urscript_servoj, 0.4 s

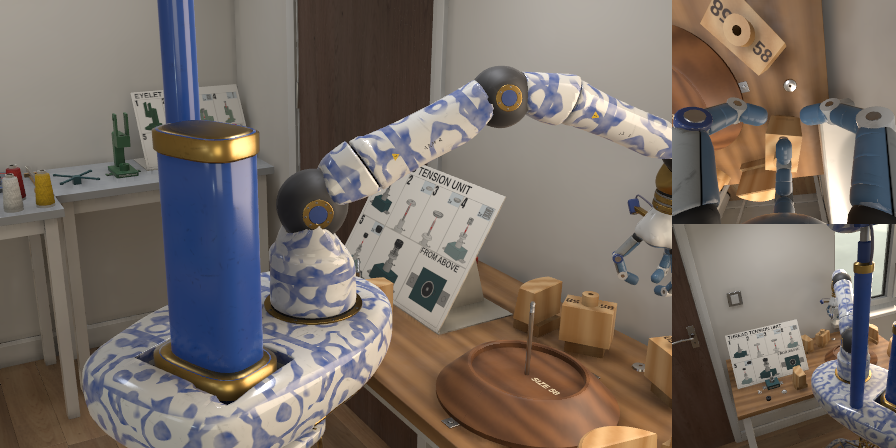R joints 42 56 -9 58 15 71 15, 490 -410 163, 4 12 -99, 39 -92 -10, 37, tips 0 -27 132, 23 13 133, -23 13 133. Torso joints 585. Base. Camera -877 -745 719, 76 57 -32, 60 -80 0
servoj([0.7319, 0.9728, -0.1622, 1.0066, 0.2584, 1.2452, 0.2552])
rq_move(188)
set_thumb([0.000, -0.027, 0.132])
set_index([0.023, 0.013, 0.133])
set_middle([-0.023, 0.013, 0.133])
set_torso([0.585])
set_base([0.000, 0.000, 0.0000])

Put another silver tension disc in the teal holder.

servoj([0.6400, 0.9441, -0.2986, 1.1293, 0.3429, 1.1331, 0.7963])
set_middle([-0.024, 0.014, 0.133])
set_base([0.000, 0.000, -0.0001])
